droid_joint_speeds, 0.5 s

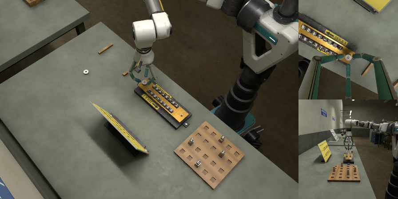R joints 105 59 -94 127 98 -91 148, 491 -225 76, 0 0 -100, 18 -98 0, 34, tips 0 -24 199, 20 11 199, -20 12 199. Torso joints 310. Base. Camera 878 383 1090, -29 -43 -85, -83 56 0

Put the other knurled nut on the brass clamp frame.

[0.00, 0.03, 0.01, -0.09, 0.01, -0.02, -0.15, 0.77, 0.000, 0.000, 0.000, 0.000, 0.000, 0.000, 0.000, 0.000, 0.000, 0.000, 0.000, 0.000, 0.000]
